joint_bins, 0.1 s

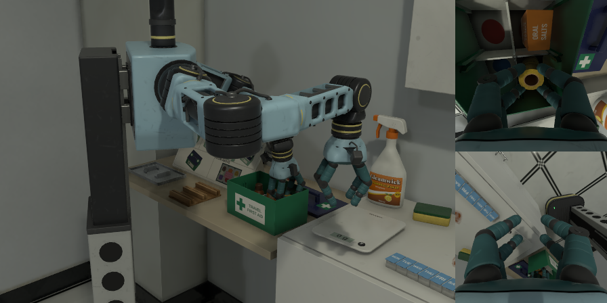R joints 73 89 -70 122 -89 93 43, 375 -371 252, 0 0 -100, -99 17 0, 29, tips 19 -23 131, 19 23 131, -19 23 131, -19 -23 131. L joints 67 20 -96 103 -125 86 111, 404 25 81, 18 9 -98, 89 40 20, 16, tips 19 16 130, 19 -16 130, -19 -16 130, -19 17 130. Torso joints 771. Base. Camera -83 -1276 669, 22 93 -31, 97 -23 0

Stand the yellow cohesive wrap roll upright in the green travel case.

128 128 128 128 128 128 128 67 128 128 128 128 128 128 128 128 128 128 128 128 128 128 128 128 128 128 128 2 128 132 130 128 123 130 128 122 130 128 134 131 128 128 128 128
